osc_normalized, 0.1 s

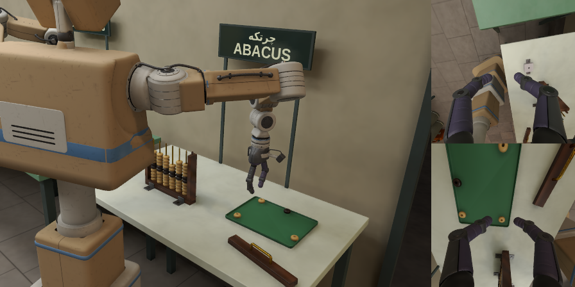R 349 -439 149, 0 0 -100, -96 28 0, 39, tips 0 -28 146, 0 27 147. L 358 328 284, 0 0 -100, 89 -45 0, 39, tips 0 28 146, 0 -28 147. Base. Camera -742 -667 712, 88 31 -35, 34 -94 4

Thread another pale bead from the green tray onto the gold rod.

[-0.037, -0.137, -0.051, 0.010, -0.010, 0.019, 0.38, 0.000, 0.000, 0.000, 0.000, 0.000, 0.000, 0.000, 0.000, 0.000, 0.000, 0.000, 0.000, 0.38, 0.000, 0.000, 0.000, 0.000, 0.000, 0.000, 0.000, 0.000, 0.000]
